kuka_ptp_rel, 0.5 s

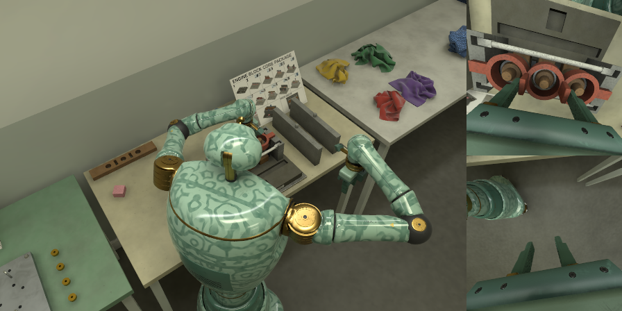R joints 105 75 -81 129 149 -129 33, 349 -327 1108, 0 -2 -100, 93 -36 1, 42. L joints 73 31 -62 102 124 -138 -5, 478 149 1005, 2 1 -100, -87 50 -1, 90. Torso joints 349. Base. Camera -532 -335 2221, 57 31 -76, 43 -90 -4

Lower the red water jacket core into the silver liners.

R: PTP_REL {A1 -0.17, A2 0.03, A3 -0.01, A4 0.01, A5 -0.23, A6 0.16, A7 -0.14}
L: PTP_REL {A1 -6.44, A2 -1.29, A3 2.90, A4 -0.81, A5 -6.45, A6 0.34, A7 -2.83}
L: GRIP(77.6)
